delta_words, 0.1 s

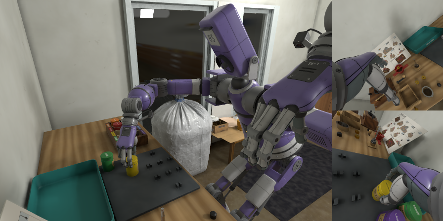R -154 454 641, -1 100 0, -17 0 -99, 45, tips 15 15 125, 24 75 126, 6 75 126, -10 40 66. L 176 169 271, 0 100 0, 93 0 37, 96, tips 15 12 123, 21 -106 124, 4 -106 125, -13 -107 122. Base. Camera 528, -1 36 93, 100 3 0

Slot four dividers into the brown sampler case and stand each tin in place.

R up 6 close 16t501518497i499491498m500492497r500500497 B500500500
